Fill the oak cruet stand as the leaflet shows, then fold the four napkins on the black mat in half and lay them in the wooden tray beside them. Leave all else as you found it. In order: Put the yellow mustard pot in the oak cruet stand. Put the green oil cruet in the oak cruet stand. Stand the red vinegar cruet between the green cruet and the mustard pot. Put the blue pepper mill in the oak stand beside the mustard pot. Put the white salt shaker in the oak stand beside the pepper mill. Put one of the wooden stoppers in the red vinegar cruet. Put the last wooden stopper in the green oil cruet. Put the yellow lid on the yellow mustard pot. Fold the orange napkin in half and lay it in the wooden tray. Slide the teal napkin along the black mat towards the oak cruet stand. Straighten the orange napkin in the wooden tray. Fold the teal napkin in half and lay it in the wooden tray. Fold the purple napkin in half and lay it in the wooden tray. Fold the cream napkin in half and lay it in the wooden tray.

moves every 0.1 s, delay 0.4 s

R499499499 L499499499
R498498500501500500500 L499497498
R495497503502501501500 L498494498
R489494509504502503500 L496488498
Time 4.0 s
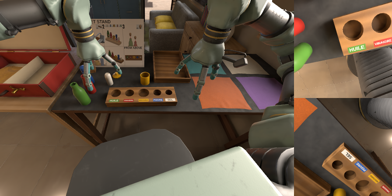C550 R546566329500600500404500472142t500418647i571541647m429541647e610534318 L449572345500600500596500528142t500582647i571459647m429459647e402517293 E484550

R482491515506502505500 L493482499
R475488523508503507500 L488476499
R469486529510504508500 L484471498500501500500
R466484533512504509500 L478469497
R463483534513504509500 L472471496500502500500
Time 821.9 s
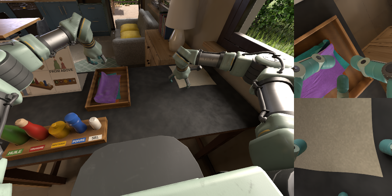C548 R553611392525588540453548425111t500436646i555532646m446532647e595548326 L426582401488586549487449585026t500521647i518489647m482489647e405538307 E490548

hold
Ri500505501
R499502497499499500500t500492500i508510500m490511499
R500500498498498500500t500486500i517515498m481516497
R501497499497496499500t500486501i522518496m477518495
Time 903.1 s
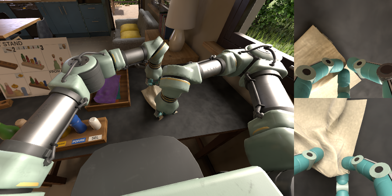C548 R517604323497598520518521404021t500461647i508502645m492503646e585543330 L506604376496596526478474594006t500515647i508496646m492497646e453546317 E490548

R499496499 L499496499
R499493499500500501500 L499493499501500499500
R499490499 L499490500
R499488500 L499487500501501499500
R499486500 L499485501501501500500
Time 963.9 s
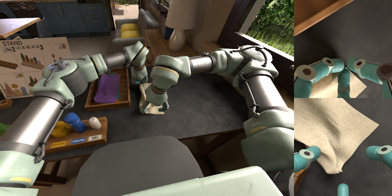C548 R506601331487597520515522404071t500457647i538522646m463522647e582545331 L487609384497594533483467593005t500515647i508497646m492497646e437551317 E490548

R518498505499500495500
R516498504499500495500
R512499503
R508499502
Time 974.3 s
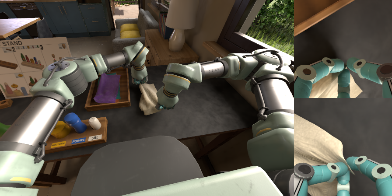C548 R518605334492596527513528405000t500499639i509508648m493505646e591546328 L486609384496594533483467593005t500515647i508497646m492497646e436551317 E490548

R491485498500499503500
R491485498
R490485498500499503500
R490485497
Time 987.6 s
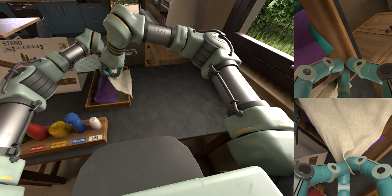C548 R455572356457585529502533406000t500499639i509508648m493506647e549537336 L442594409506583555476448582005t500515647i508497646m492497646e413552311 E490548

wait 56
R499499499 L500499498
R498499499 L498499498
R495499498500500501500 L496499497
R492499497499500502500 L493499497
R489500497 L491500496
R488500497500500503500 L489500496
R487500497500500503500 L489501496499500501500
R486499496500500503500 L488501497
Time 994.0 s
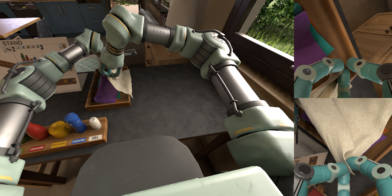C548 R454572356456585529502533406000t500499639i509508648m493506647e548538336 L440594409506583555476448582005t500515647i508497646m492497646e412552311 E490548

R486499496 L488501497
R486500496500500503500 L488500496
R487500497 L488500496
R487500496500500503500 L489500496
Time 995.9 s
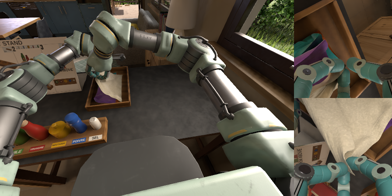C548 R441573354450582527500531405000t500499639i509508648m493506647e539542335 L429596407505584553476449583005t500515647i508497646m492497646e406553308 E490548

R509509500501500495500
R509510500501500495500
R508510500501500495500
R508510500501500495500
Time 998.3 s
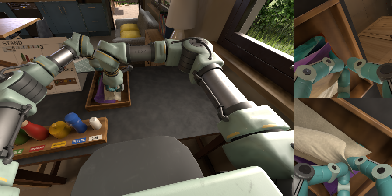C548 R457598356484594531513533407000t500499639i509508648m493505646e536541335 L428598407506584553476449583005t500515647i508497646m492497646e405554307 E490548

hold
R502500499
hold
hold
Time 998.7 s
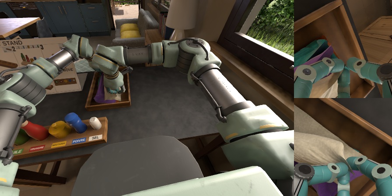C548 R458601356489594531515533407000t500499639i509508648m493505646e535541334 L427600407506584554476449582005t500515647i508497646m492497646e404555307 E490548

R502498499 L502498499
R502496499 L503496499
R504493499 L505494499
R505490500 L507491499
R507488500 L509489499
R508486500 L510487500
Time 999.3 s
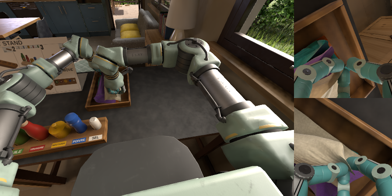C548 R458601356490594531515532407000t500499639i509508648m493505646e535541334 L427600407506584554476449582005t500515647i508497646m492497646e404555307 E490548

R509486500 L510486500501500500500
R508485500 L510486500
R508485500 L511486500
R508485500 L511486500
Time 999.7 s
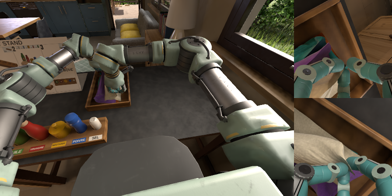C548 R460599356490594531515532407000t500499639i509508648m493505646e536539334 L429598407506584554476449582005t500515647i508497646m492497646e405554307 E490548

R509486501 L511486500
R510486501 L511487500501500501500
R511487501 L511488500
R512488501 L512488500
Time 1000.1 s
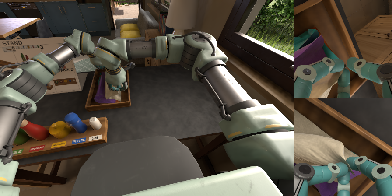C548 R462594356490594531515532407000t500499639i509508648m493505646e539536334 L432594407507583555475448582005t500515647i508497646m492497646e406551308 E490548

R513489501 L513489500501500500500
R513490501 L513490500
R514491501 L513491500
R514491501 L513491501
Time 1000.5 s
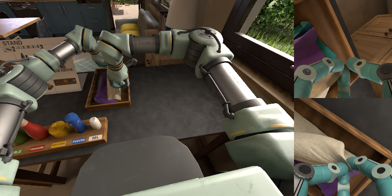C548 R465590357490594531515532407000t500499639i509508648m493505646e542533334 L435590408506583555476447582005t500515647i508497646m492497646e408549309 E490548

R514491501 L512491501
R514491501 L513490501501500500500
R513491501 L512491500
R512492501 L511492500
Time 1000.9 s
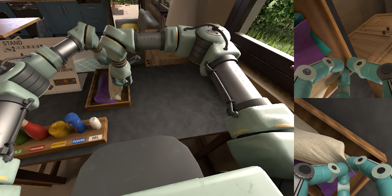C548 R469587358490594531515532407000t500499639i509508648m493505646e546531334 L439587409506583556476447581005t500515647i508497646m492497646e411547310 E490548

R509493500 L508494499
R506495500 L506495499
hold
R502498499
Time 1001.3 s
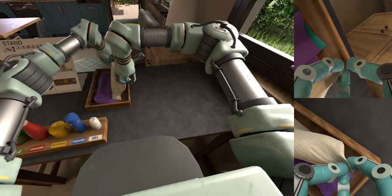C548 R473585358490594531515533407000t500499639i509508648m493505646e550530334 L443585409506582556476447581005t500515647i508497646m492497646e413546311 E490548

hold
hold
hold
hold
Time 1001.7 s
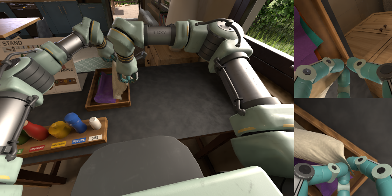C548 R475584359490594531515532407000t500499639i509508648m493505646e551529334 L444584410506582556476446581005t500515647i508497646m492497646e414545311 E490548

hold
hold
hold
R500498499
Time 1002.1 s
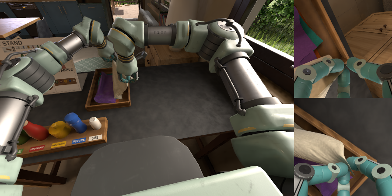C548 R475584359490594531515532407000t500499639i509508648m493505646e551529334 L444584410506582556476446581005t500515647i508497646m492497646e414545311 E490548

R499498499
R498498499501500501500 L499499499
R497498499 L498499499
R496498499500500502500 L497500499501500500500
R495498499500500503500 L496500499
R494498499500500504500 L495500499
R493497499500500504500 L495500499
R493497499500500504500 L495500499
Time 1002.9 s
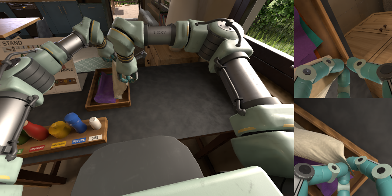C548 R474584359489594532515533407000t500499639i509508648m493505646e551529334 L444584410506582556476446581005t500515647i508497646m492497646e414546311 E490548

R493498499500500504500 L495500499501499501500
R493498498501500504500 L495500499
R493498498501500504500 L496501499
R493497498 L495501499
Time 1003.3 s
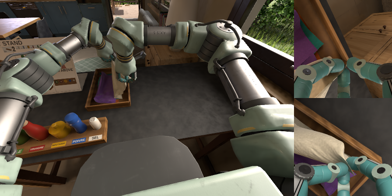C548 R472583359485594531513533407000t500499639i509508648m493505646e551531334 L442584410506582557476446580005t500515647i508497646m492497646e413546311 E490548

R493497499500500503500 L495500499
R493497500500500504500 L495500499501500500500
R493498499500500504500 L495500499
R493498499500500504500 L496500499
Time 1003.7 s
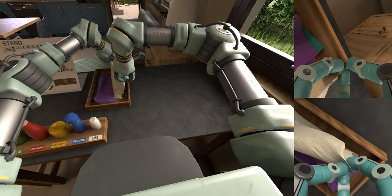C548 R470583359481593532512534407000t500499639i509508648m493505646e550532335 L441585410505582558475445580005t500515647i508497646m492497646e412547311 E490548

R493498499501500504500 L496500499
R493497499501500504500 L496500499
R493497499501500504500 L495500499501500500500
R493497499500500504500 L495500499
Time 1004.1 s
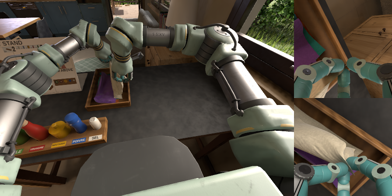C548 R467582359478592532510535407000t500499639i509508648m493505646e550533335 L439586410505581558475445580005t500515647i508497646m492497646e411547310 E490548

R493498499500500504500 L495500499
R494498499 L496501499
R494498499500500503500 L496501499
R495497499500500503500 L496500499
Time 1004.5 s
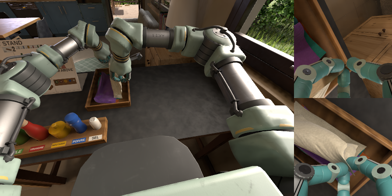C548 R464582359474591533509536407000t500499639i509508648m493505646e550535335 L437586411505581559475444579005t500515647i508497646m492497646e410548310 E490548

R495498498500500503500 L497500499
R497498498 L498499499501500500500
R498498498 L499499499
R499498499
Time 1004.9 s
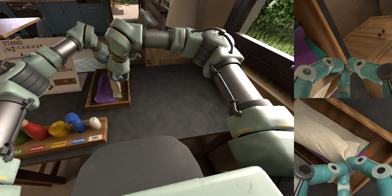C548 R462582359471590532508536407000t500499639i509508648m493505646e549536335 L436587411505581559475444579005t500515647i508497646m492497646e410548310 E490548

hold
hold
hold
hold
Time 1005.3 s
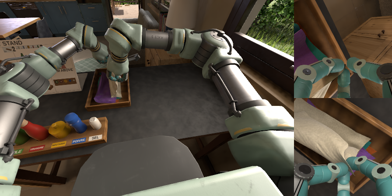C548 R461581358469589532507536407000t500499639i509508648m493505646e549536335 L435587411505580559475443579005t500515647i508497646m492497646e409549309 E490548

hold
hold
R500499499 L500499498
R499499499
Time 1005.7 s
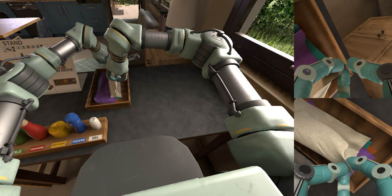C548 R461581359469589532507536407000t500499639i509508648m493505646e549536335 L435587411505580559475443579005t500515647i508497646m492497646e409549309 E490548

R498499499501500501500 L499500498
R496499498 L499501498
R495499498501501502500 L498502498
R493499498 L497503498
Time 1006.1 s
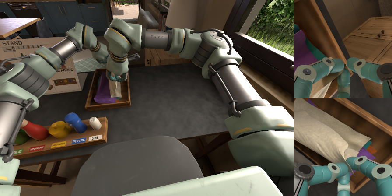C548 R460581359469589532507536407000t500499639i509508648m493505646e548536335 L435587411505580560475443579005t500515647i508497646m492497646e409549309 E490548

R492499498 L497503498
R491499498501500502500 L497503497
R491500498 L497503497
R492500498501500502500 L496503497
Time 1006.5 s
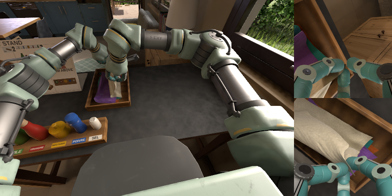C548 R459581358468589533506537407000t500499639i509508648m493505646e547537335 L434588411505580559475443579005t500515647i508497646m492497646e408549309 E490548

R492500498 L496504498
R491499498501501502500 L496504498
R491499498 L496504498
R491499498501501502500 L496504498
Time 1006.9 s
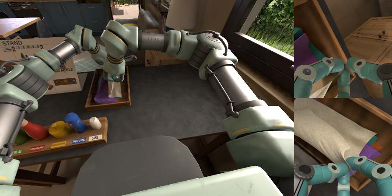C548 R456582358467588534505538407000t500499639i509508648m493505646e545538335 L433589411505580560475443579005t500515647i508497646m492497646e407550309 E490548

R491500497501500502500 L496504497
R491500497 L496504497
R491500497501500502500 L496503498
R491499498 L497503498
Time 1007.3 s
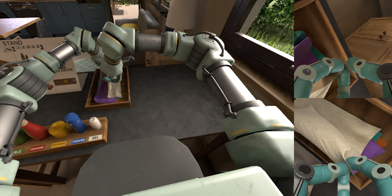C548 R453582358465587535504538408000t500499639i509508648m493505646e543538335 L431591411505580559475443579005t500515647i508497646m492497646e407551308 E490548

R492499498501501502500 L497503498
R492499498 L497503498
R492499498501500502500 L497503498
R491499498 L496504497
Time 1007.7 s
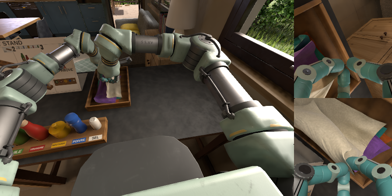C548 R450582357464586535503539408000t500499639i509508648m493505646e541539335 L430593410505580560475443579005t500515647i508497646m492497646e406553308 E490548

R491499498501500502500 L496504497
R491499498 L496504497
R491500498502501502500 L497504498
R492500498 L497504498
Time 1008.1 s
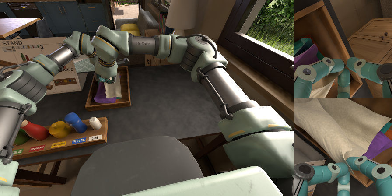C548 R447582357462585536502540408000t500499639i509508648m493505646e538540335 L428594410505580559475443579005t500515647i508497646m492497646e405554307 E490548

R492500498 L497503498
R492499498501500502500 L497503498
R493499498 L497502498
R494499498 L498502498
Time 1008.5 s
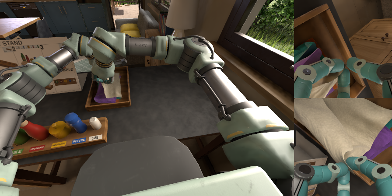C548 R443583357461584538501541409000t500499639i509508648m493505646e536540335 L427596410505580559475443579005t500515647i508497646m492497646e404555307 E490548

R496499498 L499501498
hold
hold
hold
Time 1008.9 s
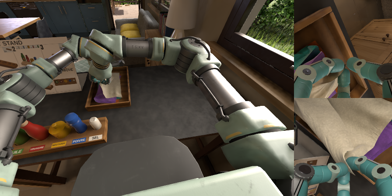C548 R441583357460583538500542409000t500499639i509508648m493505646e534541334 L426598410505580560475443579005t500515647i508497646m492497646e403556306 E490548

hold
hold
R502498499500501501500
R503498499 L502497498
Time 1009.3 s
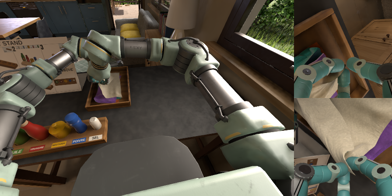C548 R440583356460583539500542409000t500499639i509508648m493505646e533541334 L425598410505580560475443579005t500515647i508497646m492497646e403556306 E490548

R505498499 L504496499
R507498500500501500500 L506494499
R510497500500502500500 L508492499
R513497500 L509491499
R514497500499503500500 L510490499
R515497500499503500500 L511490499
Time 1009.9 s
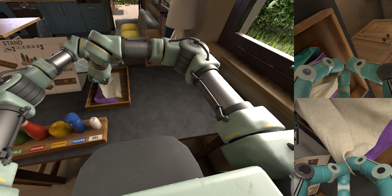C548 R440583356459583539499542409000t500499639i509508648m493505646e534541334 L426598410505580560475443579005t500515647i508497646m492497646e403556306 E490548

R515496500499503500500 L511490499
R515496500 L511490499
R515496500500503500500 L510490500
R515497500 L511490500
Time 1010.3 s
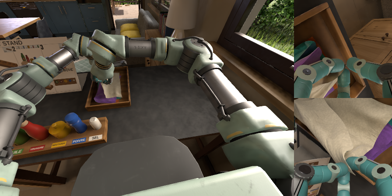C548 R444582357461583540496541409000t500499639i509508648m493505646e537541335 L429595410505580560475443579005t500515647i508497646m492497646e404554307 E490548

R515497500499503500500 L511490500
R515497501499503500500 L511490499
R515496501 L510490499
R514496500500502500500 L510490499
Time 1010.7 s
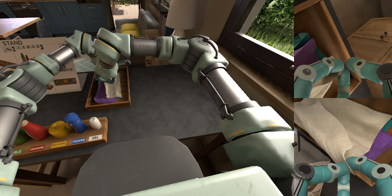C548 R449582357462583540493541409000t500499639i509508648m493505646e541540335 L432593410505580559475443579005t500515647i508497646m492497646e406552308 E490548

R515496500500503500500 L510490499
R515497500499503500500 L511490499
R515497500499503500500 L511490499
R514497500499503501500 L511490499
